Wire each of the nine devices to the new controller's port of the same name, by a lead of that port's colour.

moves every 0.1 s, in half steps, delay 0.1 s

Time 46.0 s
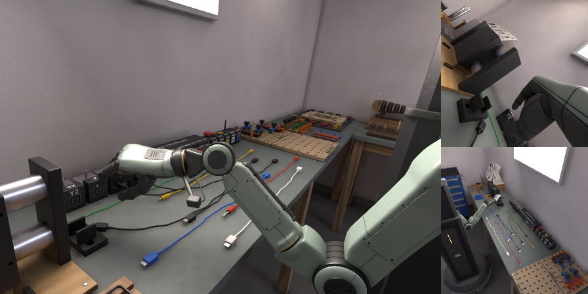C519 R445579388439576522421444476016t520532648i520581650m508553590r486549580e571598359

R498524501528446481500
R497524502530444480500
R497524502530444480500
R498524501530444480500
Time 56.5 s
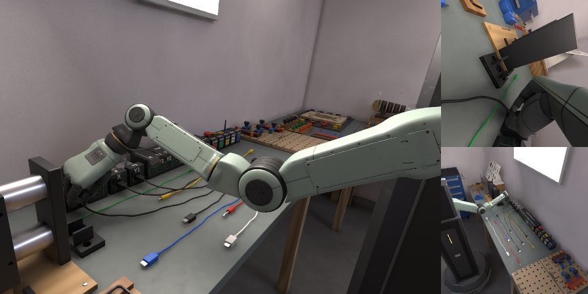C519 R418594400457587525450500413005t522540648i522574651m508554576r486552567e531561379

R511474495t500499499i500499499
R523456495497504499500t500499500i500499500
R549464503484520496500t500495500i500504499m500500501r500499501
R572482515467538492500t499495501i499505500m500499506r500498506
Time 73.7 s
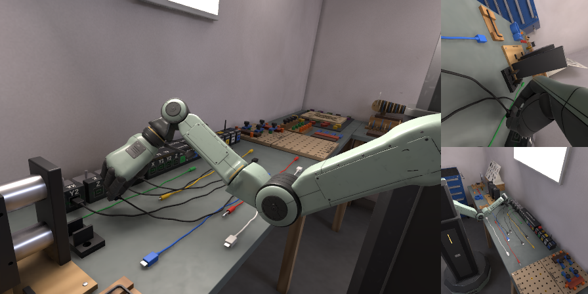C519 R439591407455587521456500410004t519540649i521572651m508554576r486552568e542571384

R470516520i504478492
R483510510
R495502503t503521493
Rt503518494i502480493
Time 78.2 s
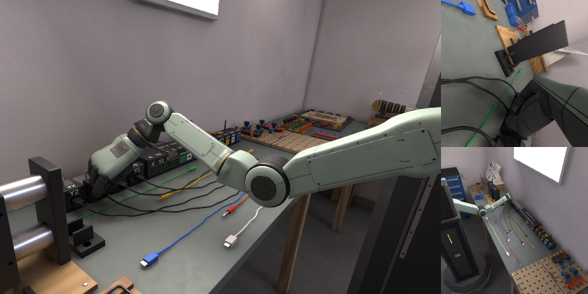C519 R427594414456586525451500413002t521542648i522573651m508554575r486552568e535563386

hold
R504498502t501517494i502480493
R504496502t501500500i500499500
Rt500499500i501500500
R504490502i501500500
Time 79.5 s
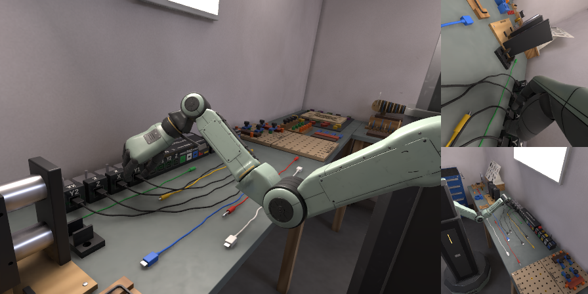C519 R450586428466586537426500432015t520532649i520581651m508553584r486548576e548575387

R580504573499542498500m500500503
R573502577501542497500
R566502582502542499500m499500503
R560502587502542499500
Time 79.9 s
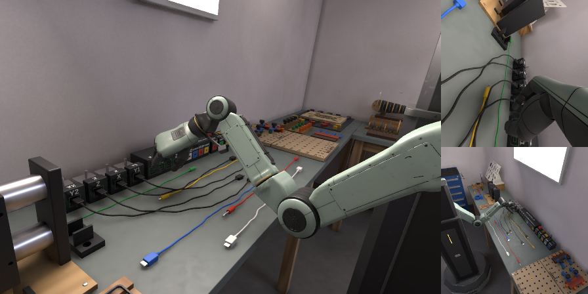C519 R467587444479587546409500459016t520532648i520581650m508553587r486549579e558582387

R558502591500542500500m500500502
R558500591500542500500
R555500591502542499500m500500501
R555500591502542499500
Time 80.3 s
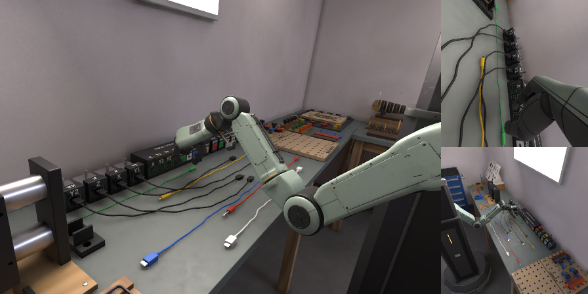C519 R481587465494587549401499490016t520532648i520581650m508552589r486549579e563583391

R558502591502542499500
R555500591502542499500
R556502588502542499500
R558506584502540499500
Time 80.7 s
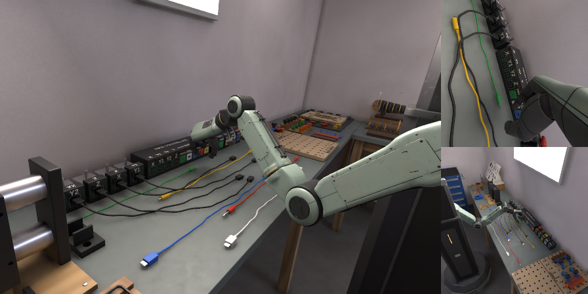C519 R496587487513587548403500526016t520532648i520581650m508552589r486549579e565579398

R559510581502538499500
R559512579502536499500
R559514574502536499500
R559514574502536499500
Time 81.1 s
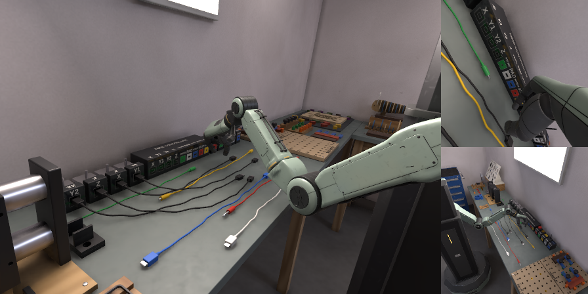C519 R508589502525587543413500549016t520532648i520581650m508552589r486549579e566577403

R550512563502530499500
R539508549502524499500
R521506527503514501500
hold
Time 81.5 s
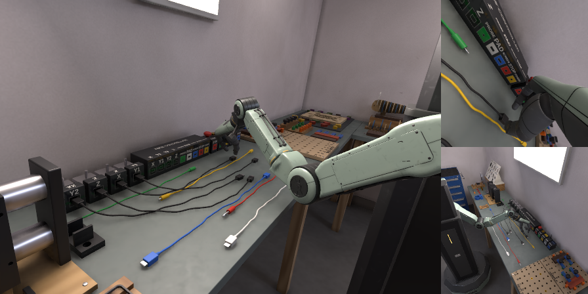C519 R519592514533587537425500567016t520532648i520581650m508552589r486549579e567572408

hold
hold
R503510505498492497500
R506518510495486496500
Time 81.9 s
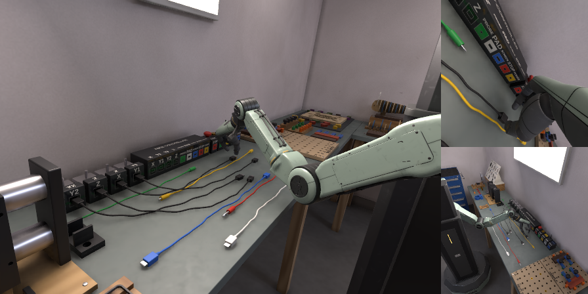C519 R519592515533586538425500566016t520532648i520581650m508552589r486549579e568572408

R506522510495486496500
R504526507498490497500
R504528502499494498500
R502526499
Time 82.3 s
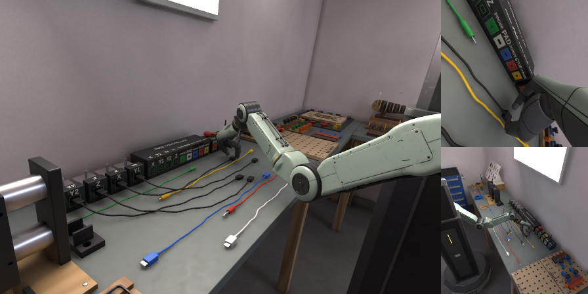C519 R520598517533586538420504559016t520532648i520581650m508552589r486549579e569572410

R500514500
R500504500
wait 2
Rt500503500i500498500
Rt499504500i500497500
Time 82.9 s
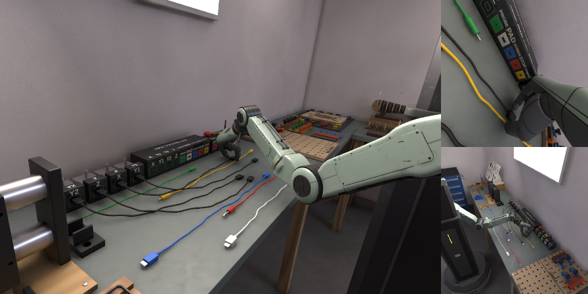C519 R520600517532586539419504559016t520532648i520581650m508552589r486549579e570573410

hold
Rt500504500i501496500
hold
Rt500503500i500495500
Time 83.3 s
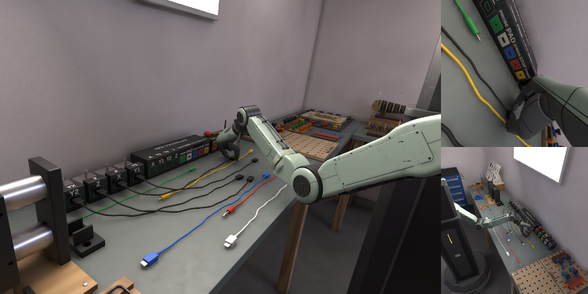C519 R520600517532586539419504559011t519536648i520580650m508552589r486549579e570573410

Rt500503500i500495500
Rt500503500i501494500
Rt500503500i501493499
Rt500504500i501492499
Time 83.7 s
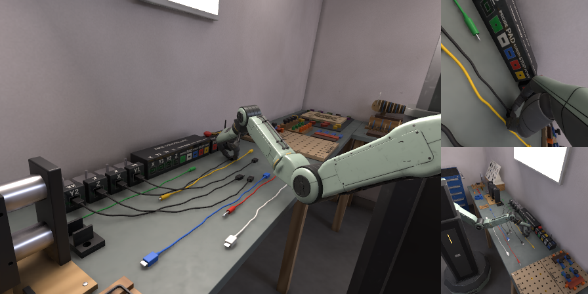C519 R520600517532586539419504559006t520539648i520577651m508552589r486549579e570573410

Rt500504499i501493498
Rt501513496i502484495m500500497r500500497
Rt502521493i504477492m500500496
Rt502522492i504476491m500500496r500500496
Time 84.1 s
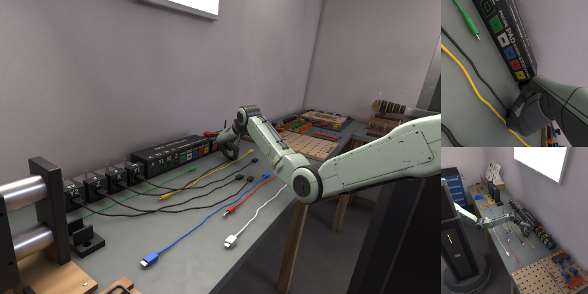C519 R520600517532586539419504559003t519540649i521574650m508552589r486549579e570573410

Rm500500496r500500497
Ri504477492m500500496r500500497
Rm500500496r500500497
Rm500500496r500501497
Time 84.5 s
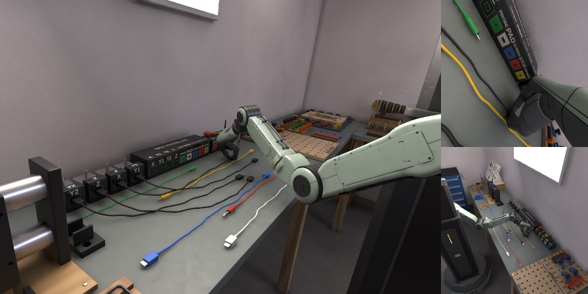C519 R520600517532586539419504559002t519541648i521573650m508553583r486549574e570573410

hold
R502490499m500500497r500501497
R502466499m500500497r500501497
R490448487500496500500t502518494i503479493m500501497r500501497
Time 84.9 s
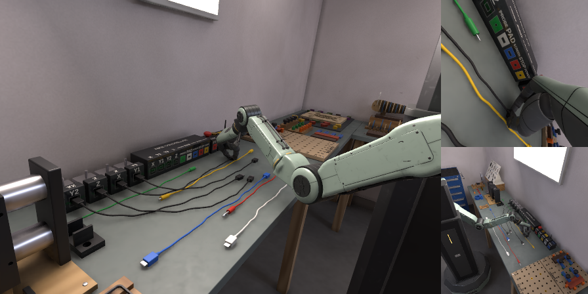C519 R520599517532586538419504559002t519541648i521573651m508553579r486550570e570573410

R474448462501490502500t502511497i502486496r500501498
R458462439502482503500t502509498i502488497r500501499
R448478422503474505500t502512497i502486496
R446488416502466503500t502515496i503484495
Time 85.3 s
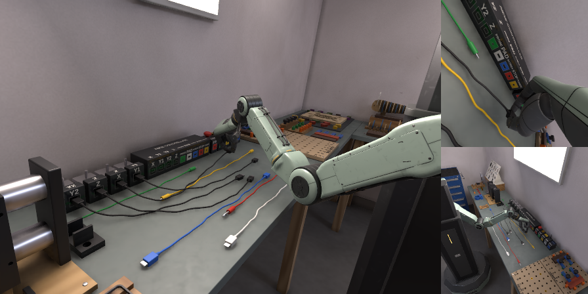C519 R515589509528586542415502552004t519541649i521573651m508554576r486551567e568574408

R450496418499456503500t502517495i503482494
R451498420498452501500t502519494i503480493
R454502420497450499500t503521493i504478492
R451502420497448499500t503522492i504477491
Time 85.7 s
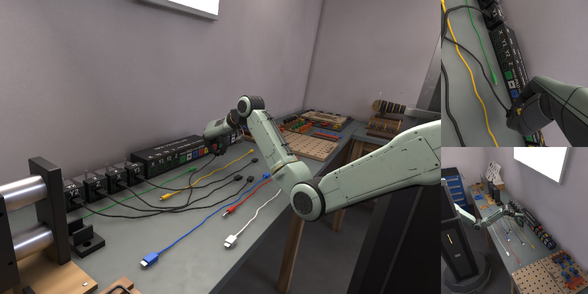C519 R503587491512586549403500524003t519541649i521573651m508554576r486552567e569580400

R454502420498448501500
R455500422498448501500
R452500421497448499500
R450502422497450499500
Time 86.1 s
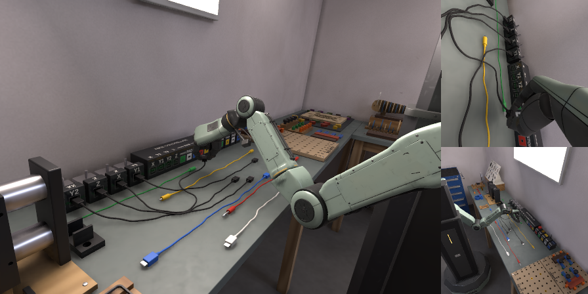C519 R492587474492586550401500484003t519541649i522573651m508554576r486552567e568582397

R450504430498450501500
R455504441498448501500
R461504456498448501500
R464506468497448499500
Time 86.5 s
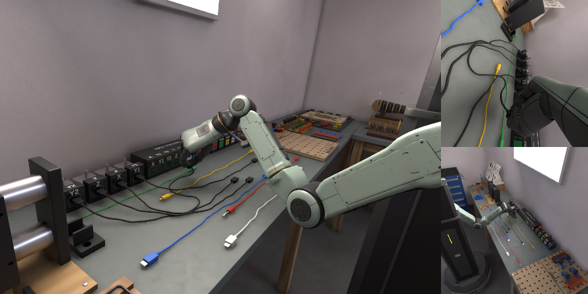C519 R480588458474586544414501448003t518541648i522572651m508554576r486552567e565581397

R465508472497448499500
R465508477498450501500
R466508483500454500500
R465508493500466500500
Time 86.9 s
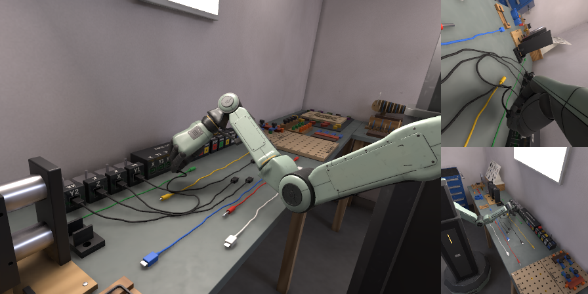C519 R472589452460586530441500419003t518541648i522572651m508554576r486552567e559573402

R463512501498482501500
R464516510
R466518518500500500500t505522493i503478492
R477512516
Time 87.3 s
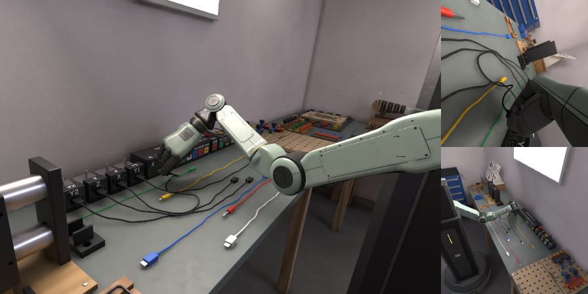C519 R463592451455587522455500411003t518541648i522572651m508554576r486552567e553564406

R491504508
Rt504519493i503481493
Rt503513496i502488496m500501499
Rt503511497i502490497
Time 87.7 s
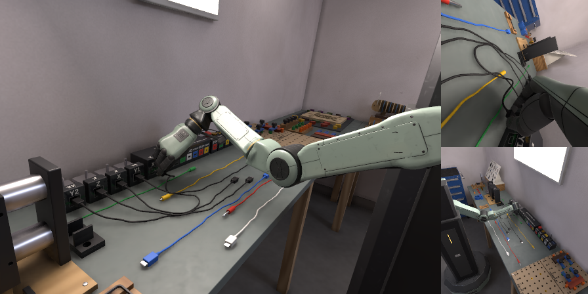C519 R460594453455587522455500411003t519540649i521572651m508554576r486552567e551561408

Rt502511497
R500500500
R496500500500502500500i501489497
R488500500500506500500
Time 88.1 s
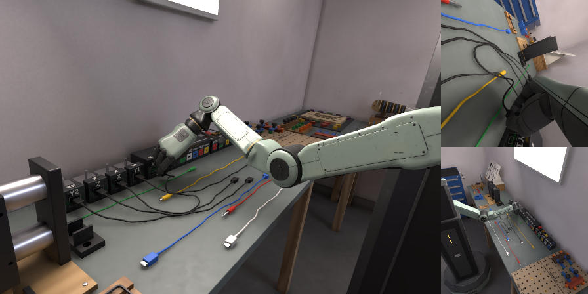C519 R460594453455587522455500411004t520540649i522573651m508555575r486552567e551561408

R487500501
R489500502
R493498504
R499498505m500500501
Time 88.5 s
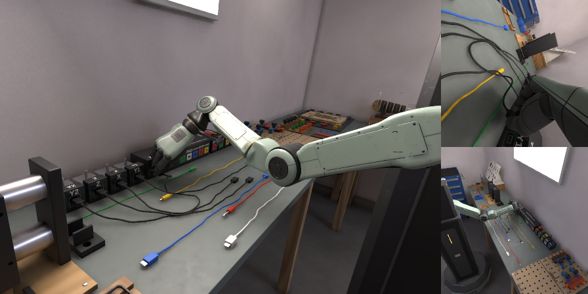C519 R458594454456587523453500412004t520540649i521573651m508555575r486552567e550560408

R499500505t501513496i502486496
R500502507t501516495i502484495
R499502505t502518495i503482494
R496502505t502520494i503480493
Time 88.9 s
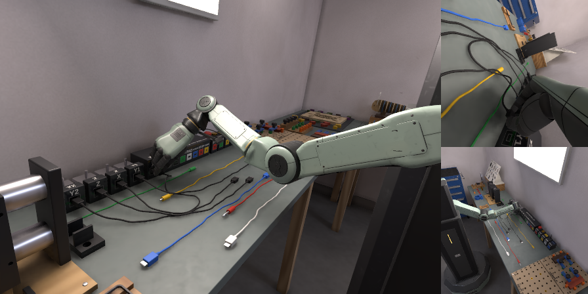C519 R458594455456587523453500412004t520541649i521573651m508555576r486552567e550559408

Rt503522493i504477492
R495502503
Rt502522492
R495502503i504477491
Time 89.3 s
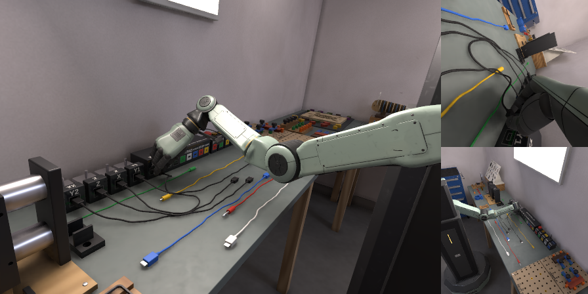C519 R458594455456587523453500412003t520541649i521573651m508555576r486552567e550558409

hold
hold
R491504505
R486504508t503531487i504469486m500499500
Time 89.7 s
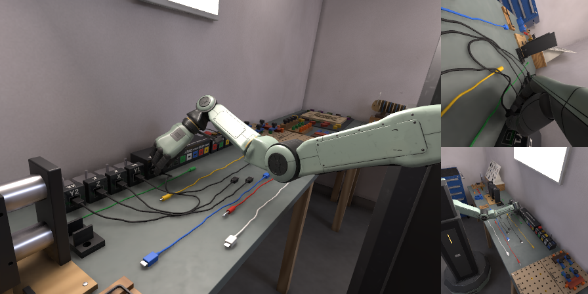C519 R458594455456587523453500412003t520541649i523573651m508555576r486552567e550558409

R482504509t504534485i505466484
R481504511i505465484
R479506515503498501500
R477506516
